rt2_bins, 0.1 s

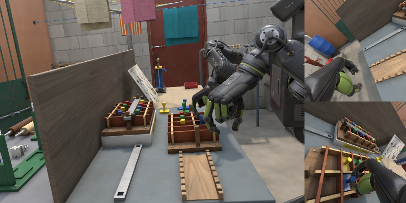R 391 -1 101, 0 -1 -100, 93 -37 0, 15, tips 16 32 124, 24 62 125, 7 61 125, -11 43 56, -22 42 51. L 298 447 214, 0 -1 -100, -93 -36 1, 33, tips 15 -23 125, 23 -71 126, 7 -71 125, -10 -40 66, -22 -39 59. Base. Camera 304 1047 436, 27 -93 -24, -96 -26 -9

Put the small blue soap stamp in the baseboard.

0 128 128 125 128 128 128 255 128 128 128 128 128 128 128 128 128 128 128 128 128 128 128 128 128 128 128 128 128 165 128 128 128 128 128 128 128 128 128 128 128 128 128 128 128 128 128 128
